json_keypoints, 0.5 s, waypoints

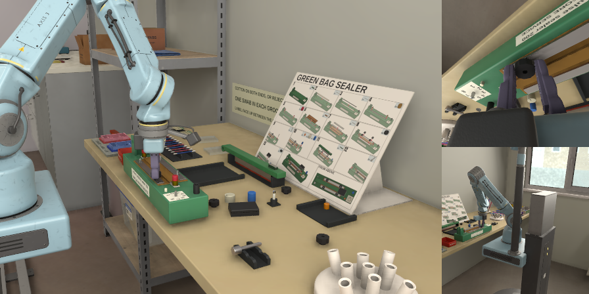R 383 -62 79, 0 0 -100, 40 92 0, 23. Base. Camera 79 -977 417, 44 85 -28, 89 -46 0
{"arm": {"points": [383.3, -62.4, 199.4, 374.6, -81.4, 79.3, 391.7, -42.3, 79.5]}, "base": [0.0, 0.0, 0.000]}

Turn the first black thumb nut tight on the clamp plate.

{"arm": {"points": [381.3, -61.4, 199.4, 366.4, -82.7, 79.3, 396.4, -39.1, 79.5]}, "base": [-0.1, 0.7, 0.000]}
